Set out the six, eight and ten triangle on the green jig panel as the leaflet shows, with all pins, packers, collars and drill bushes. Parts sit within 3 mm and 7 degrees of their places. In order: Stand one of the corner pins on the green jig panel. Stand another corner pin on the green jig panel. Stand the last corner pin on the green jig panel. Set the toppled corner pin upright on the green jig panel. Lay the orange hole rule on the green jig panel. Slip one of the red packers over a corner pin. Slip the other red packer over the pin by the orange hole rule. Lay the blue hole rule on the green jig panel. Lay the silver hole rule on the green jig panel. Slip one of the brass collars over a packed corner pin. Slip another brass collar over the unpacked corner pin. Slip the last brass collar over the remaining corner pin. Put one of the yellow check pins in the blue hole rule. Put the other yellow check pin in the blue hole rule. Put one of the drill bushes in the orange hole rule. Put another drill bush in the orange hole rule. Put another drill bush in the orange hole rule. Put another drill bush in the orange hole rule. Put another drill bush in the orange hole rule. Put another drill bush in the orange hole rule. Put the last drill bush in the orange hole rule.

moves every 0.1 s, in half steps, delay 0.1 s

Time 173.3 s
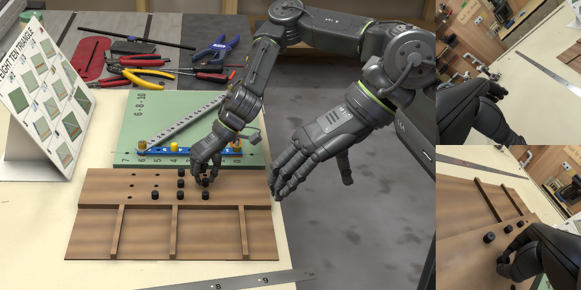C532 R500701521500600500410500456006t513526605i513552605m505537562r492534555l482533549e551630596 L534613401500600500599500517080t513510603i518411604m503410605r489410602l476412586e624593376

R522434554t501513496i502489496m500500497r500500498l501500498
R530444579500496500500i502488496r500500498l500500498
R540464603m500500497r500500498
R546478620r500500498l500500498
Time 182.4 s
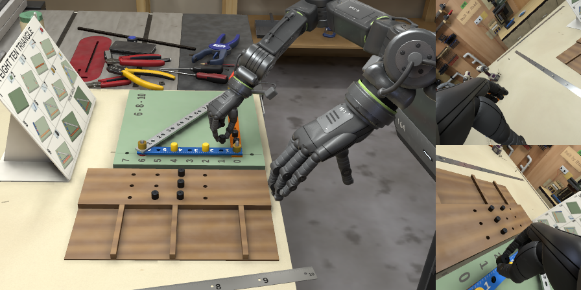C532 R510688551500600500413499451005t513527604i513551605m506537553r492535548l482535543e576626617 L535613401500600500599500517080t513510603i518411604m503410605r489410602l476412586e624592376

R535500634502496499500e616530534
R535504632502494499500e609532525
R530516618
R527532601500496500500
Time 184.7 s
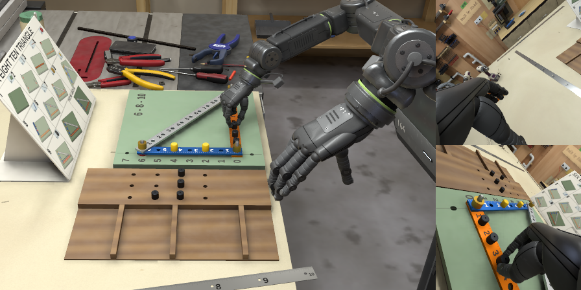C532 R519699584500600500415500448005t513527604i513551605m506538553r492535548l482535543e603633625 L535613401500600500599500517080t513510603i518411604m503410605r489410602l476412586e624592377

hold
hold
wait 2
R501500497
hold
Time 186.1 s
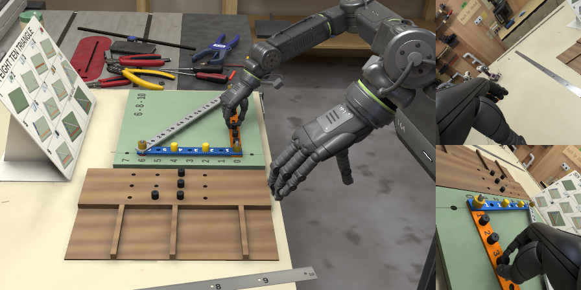C532 R518700584500600500415500448008t512524604i513552605m506538553r492535547l482535543e603633625 L535613401500600500599500517080t513510603i518411604m503410605r489410602l476412586e624592377

R502478499t500497500i499503500
R501456496t500494500i500507500m500500502r500500502l500500502
R489440480m500499506r500499505l500499503
R476436457500502500500t500497500m500500504r500500504l501498503
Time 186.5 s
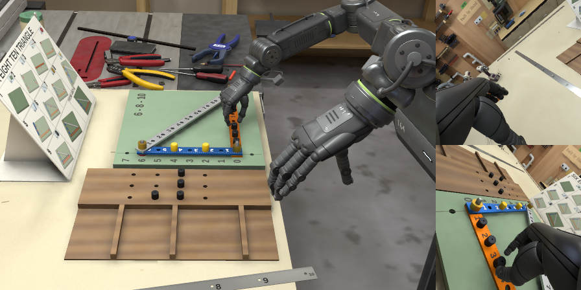C532 R518697584500600500415500448012t512522604i512556605m506538554r492535548l482535543e603633625 L534613401500600500599500517080t513510603i518411604m503410605r489410602l476412586e624592377

R455450428500506500500m499500505r500500502l500499504
R441470404500508500500m499500504r500500502
R431486386500508500500
R427494379500508500500m500500502l500500501e367466453
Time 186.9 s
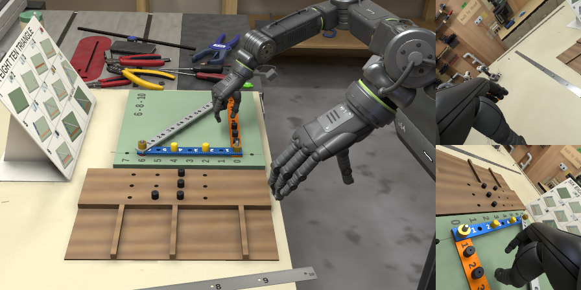C532 R511689572500600500413500451017t512519604i513560605m505537561r492534552l482533548e595631624 L535613401500600500599500517080t513510603i518411604m503410605r489410602l476412586e624592377

R424496378499510503500r500500502l501500501e365462441
R424498378499510503500m500500501e365466428
R424500378499510503500
R427502379501510502500r500500501l500500501
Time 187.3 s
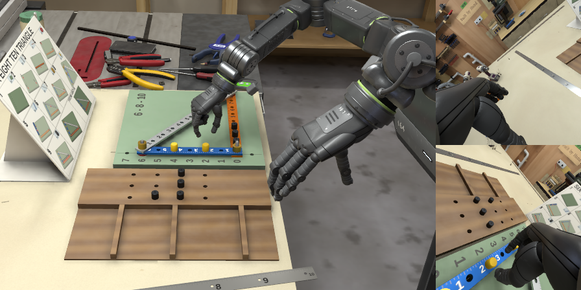C532 R498688552500600500411501455017t512519604i513560605m505537562r492534554l482533549e573625615 L534613401500600500599500517080t513510603i518411604m503410605r489410602l476412586e624592376

R435516391501508502500
R445532409501508502500
R463544438
R480548464
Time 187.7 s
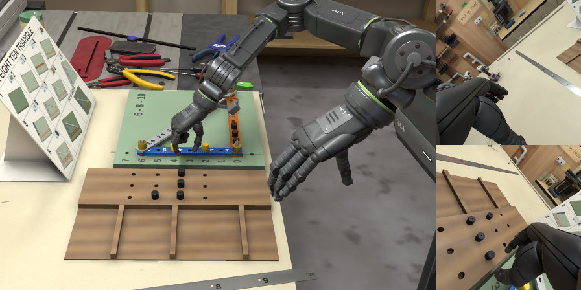C532 R487692535501600501409501460017t512519604i513560605m505537562r492534555l482533550e555623601 L534613401500600500599500517080t513510603i518411604m503410605r489410602l476412586e624592376

R494536487
R499520498498500501500
hold
hold
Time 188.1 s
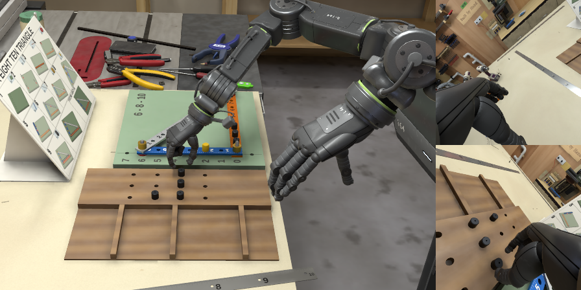C532 R485697532500600500408500460017t512519604i513560605m505537562r492534555l482533550e551626596 L535613401500600500599500517080t513510603i518411604m503410605r489410602l476412586e624592376

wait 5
R501500502
hold
hold
R503498501
hold
R503500501
R503512501
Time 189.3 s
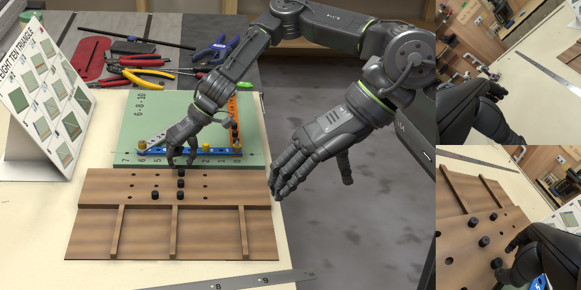C532 R485697532500600500408500460017t512519604i513560605m505537562r492534555l482533550e551627597 L535613401500600500599500517080t513510603i518411604m503410605r489410602l476412586e624592376

R503524501e496506493
R502528499e493506492
R502526499t501502500i500497500
R502518499t501504500i500495500
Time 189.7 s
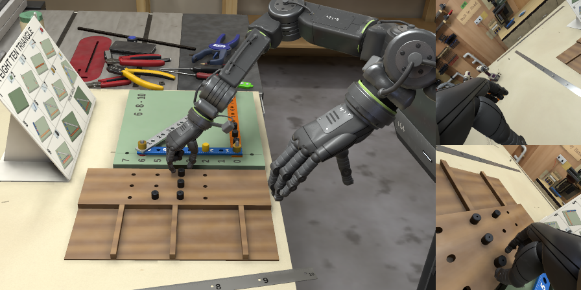C532 R485701532500600500408500460017t512519604i513560605m505537562r492534555l482533550e550627596 L535613401500600500599500517080t513510603i518411604m503410605r489410602l476412586e624592376

Rt500504500i500495500
Rt500504500i500495500
Rt500503500i500495500
Rt500503500i500495500
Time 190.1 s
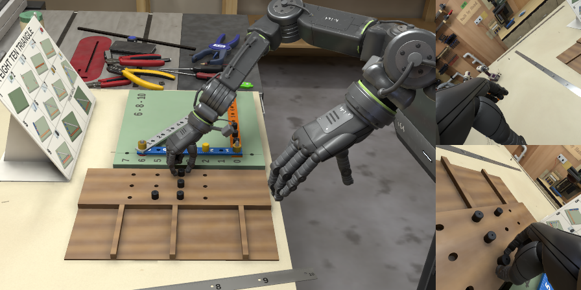C532 R485703532500600500408500460010t513523604i513555606m505537562r492534555l482533550e550628595 L535613401500600500599500517080t513510603i518411604m503410605r489410602l476412586e624592376

Rt499503500i500494500
Rt500503500i500499499
R503496501t500501500i500496499
R503482503t501506498i502492497m500500499r500500499l500500499
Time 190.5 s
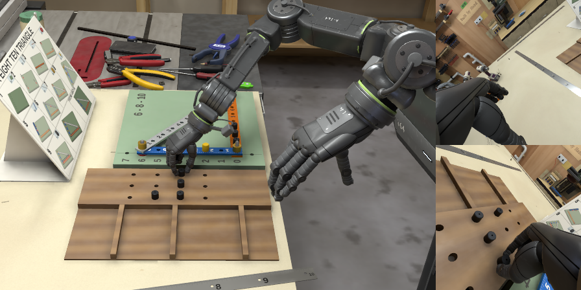C532 R485703532500600500408500460007t513525605i513552606m505537562r492534555l482533550e550628595 L535613401500600500599500517080t513510603i518411604m503410605r489410602l476412586e624592376

R504462505t501510497i502488496m500500497r500500497l500500498
R509442516500498500500t501512497i502487496l501500498
R519430532500496500500m500500497l501500498
R533432555500494500500t501512496i502489496m500500497r500500498l501500498
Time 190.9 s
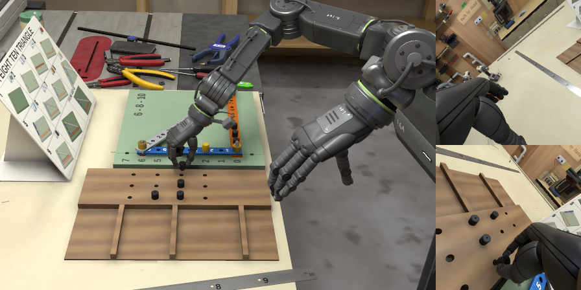C532 R485698533500600500408500460005t513525604i513550605m505537560r492534553l482533548e551626597 L534613401500600500599500517080t513510603i518411604m503410605r489410602l476412586e624592376

R544444578500492500500r500500498l500500498
R556464600500490500500m500500497r500500498l500500498
R563480616500490500500
R568490625500490500500m500500498r500500498l500500498
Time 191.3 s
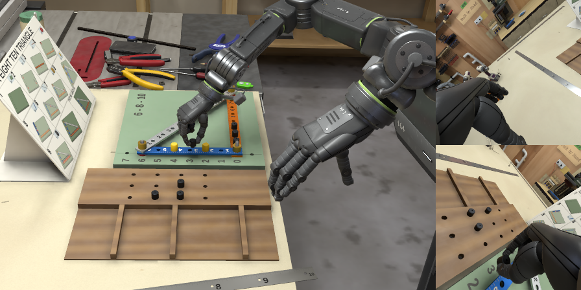C532 R491689543500600500410500456005t513526604i514550605m505537557r492534551l482533546e561624607 L535613401500600500599500517080t513510603i518411604m503410605r489410602l476412586e624592376

R571496628500490500500m500500498
R571498628500490500500
R571500628499490498500t502511497m500500498r499501499l500501499
R571500628499490498500
